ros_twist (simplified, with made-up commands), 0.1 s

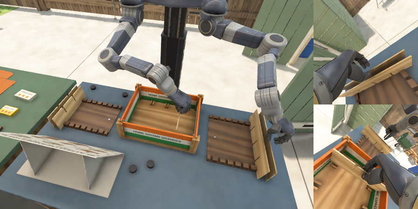R 458 144 123, 1 1 -100, -7 100 1, 0, tips 14 39 124, 23 53 125, 5 52 125, -10 43 56, -22 42 51. L 520 552 119, 0 0 -100, -1 -100 0, 13, tips 15 -33 124, 23 -60 125, 6 -61 125, -10 -40 66, -21 -39 59. Base. Camera 1024 159 749, -67 -16 -73, -24 97 1

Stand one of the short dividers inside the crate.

right_twist: {linear: {x: -0.001, y: 0.002, z: -0.059}, angular: {x: 0.00, y: 0.00, z: 0.00}}
right_gripper: {position: 0.000}
right_thumb: {thumb_x: 0.000, thumb_y: 0.000, thumb_z: 0.000}
right_index: {index_x: 0.000, index_y: 0.000, index_z: 0.000}
right_middle: {middle_x: 0.000, middle_y: 0.000, middle_z: 0.000}
right_ring: {ring_x: 0.000, ring_y: 0.000, ring_z: 0.000}
right_little: {little_x: 0.000, little_y: 0.000, little_z: 0.000}
left_twist: {linear: {x: 0.000, y: 0.000, z: 0.000}, angular: {x: 0.00, y: 0.00, z: 0.00}}
left_gripper: {position: 0.013}
left_thumb: {thumb_x: 0.000, thumb_y: 0.000, thumb_z: 0.000}
left_index: {index_x: 0.000, index_y: 0.000, index_z: 0.000}
left_middle: {middle_x: 0.000, middle_y: 0.000, middle_z: 0.000}
left_ring: {ring_x: 0.000, ring_y: 0.000, ring_z: 0.000}
left_little: {little_x: 0.000, little_y: 0.000, little_z: 0.000}
cmd_vel: {linear: {x: 0.000, y: 0.000}, angular: {z: 0.00}}
